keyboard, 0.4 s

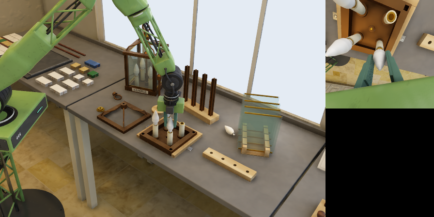R 49 916 1267, 0 100 0, 99 0 -15, 30. Base. Camera 1029, 1 54 84, 100 -2 0

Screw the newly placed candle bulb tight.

> e33 x5
